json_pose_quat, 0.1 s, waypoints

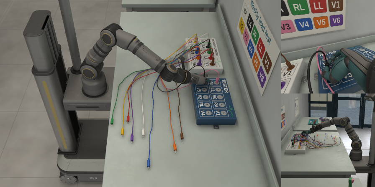R 619 -129 917, 46 65 -61, 83 -56 3, 2, tips 15 29 90, 15 49 92, 5 37 53. Base. Camera 332 -1189 1917, -1 69 -72, 100 1 -1
{"arm": {"position": [0.619, -0.129, 0.917], "rotation": [0.195, -0.789, -0.426, -0.398], "gripper": 0.002, "thumb": [0.015, 0.029, 0.090], "index": [0.015, 0.049, 0.092], "middle": [0.005, 0.037, 0.053]}, "base": [0.000, 0.000, 0.000]}

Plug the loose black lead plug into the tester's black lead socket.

{"arm": {"position": [0.620, -0.128, 0.913], "rotation": [0.194, -0.790, -0.426, -0.397], "gripper": 0.000, "thumb": [0.018, 0.050, 0.077], "index": [0.020, 0.029, 0.078], "middle": [0.005, 0.038, 0.054]}}
